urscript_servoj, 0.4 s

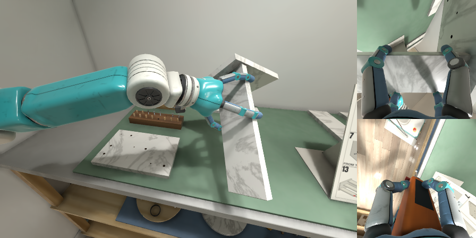R joints 58 75 -63 125 83 -84 78, 363 -307 241, -1 -1 -100, 97 -26 0, 36, tips 0 -25 122, 24 0 122, 0 25 122, -26 0 122. L joints 30 31 -49 111 22 -35 -63, 479 10 238, 60 -72 -35, 75 66 -6, 115, tips 0 68 123, 68 0 122, 0 -60 126, -60 0 126. Torso joints 619. Base. Head 22 35. Camera 159 32 391, 77 30 -57, 37 -93 0
servoj([1.0052, 1.3006, -1.1012, 2.1812, 1.4519, -1.4680, 1.3529]) # right
rq_move(181) # right
set_thumb([0.000, -0.025, 0.122]) # right
set_index([0.024, 0.000, 0.122]) # right
set_middle([0.000, 0.025, 0.122]) # right
set_ring([-0.026, 0.000, 0.122]) # right
servoj([0.5297, 0.5480, -0.8567, 1.9432, 0.3852, -0.6156, -1.0970]) # left
rq_move(22) # left
set_thumb([0.000, 0.068, 0.123]) # left
set_index([0.068, 0.000, 0.122]) # left
set_middle([0.000, -0.060, 0.126]) # left
set_ring([-0.060, 0.000, 0.126]) # left
set_torso([0.619])
set_base([0.000, 0.000, 0.0000])
set_head([0.3765, 0.6025])

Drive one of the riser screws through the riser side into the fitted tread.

servoj([1.0050, 1.3017, -1.1008, 2.1844, 1.4514, -1.4682, 1.3550]) # right
rq_move(211) # right
set_thumb([0.000, 0.009, 0.099]) # right
set_index([-0.024, 0.005, 0.077]) # right
set_middle([0.002, -0.023, 0.072]) # right
set_ring([0.020, 0.007, 0.080]) # right
servoj([0.4390, 0.5423, -0.9040, 1.9667, 0.1144, -0.4614, -1.3168]) # left
rq_move(53) # left
set_thumb([0.000, 0.013, 0.120]) # left
set_index([0.018, 0.016, 0.120]) # left
set_middle([-0.003, -0.013, 0.121]) # left
set_ring([0.008, 0.013, 0.107]) # left
set_torso([0.620])
